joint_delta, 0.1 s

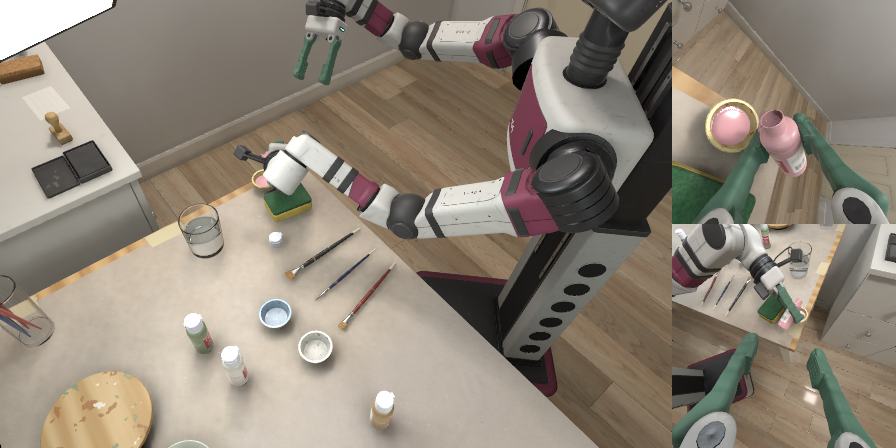R joints 51 40 72 -99 101 -31, 536 -183 212, 22 68 -70, 82 -51 -25, 62. L joints 51 -7 68 42 -76 -149, 608 -59 66, 30 -77 -56, -2 -59 80, 24. Torso joints 628. Camera 381 719 819, 7 -62 -78, -99 -12 1

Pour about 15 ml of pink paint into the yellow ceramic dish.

R500500501500500501500 L496494512483498495496
